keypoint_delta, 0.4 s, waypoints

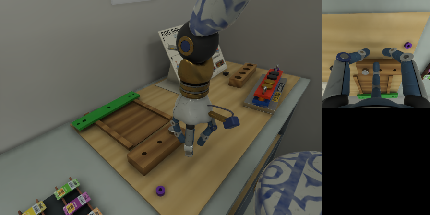R 60 334 333, 0 100 1, -97 0 -26, 36, tips 0 -26 146, 22 13 147, -22 13 146. Base. Camera 425, -3 55 83, 100 5 0

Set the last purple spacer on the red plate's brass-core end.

R419533423496501479501500518t500500500i500500500m500500500
